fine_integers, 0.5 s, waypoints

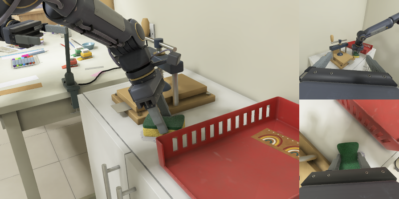R 600 -139 27, 27 -23 -94, -65 -76 0, 51. L 426 198 210, 64 -76 -7, -77 -64 -1, 110. Camera 287 -719 396, 39 82 -42, 89 -46 -7
60010,-13878,2653,27949,-10256,5088,5139,42607,19807,21034,17707,-8373,16589,11000

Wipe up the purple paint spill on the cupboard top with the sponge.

55408,-12241,2502,27928,-10247,5072,5000,42576,19784,21054,17717,-8389,16585,11000
